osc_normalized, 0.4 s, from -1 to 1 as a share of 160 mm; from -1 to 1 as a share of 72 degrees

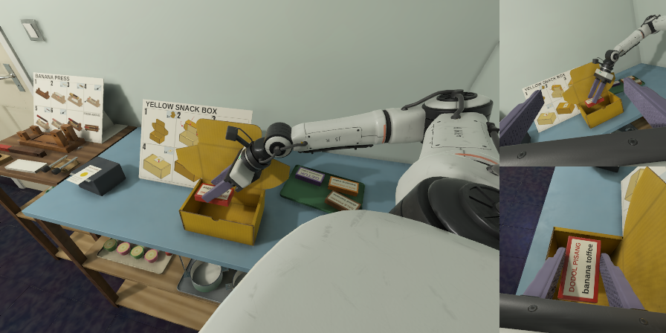R 476 -388 132, 64 25 -73, 35 -94 -1, 55. L 433 87 408, 5 -100 -7, -99 -4 -15, 128. Base. Head -55 38. Camera 120 -71 571, 46 -65 -61, -82 -58 0

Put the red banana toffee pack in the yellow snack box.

[0.021, 0.008, -0.239, 0.000, 0.000, 0.000, 0.30, 0.000, 0.000, 0.000, 0.000, 0.000, 0.000, -1.00, 0.000, 0.000, 0.000, 0.000, 0.000]
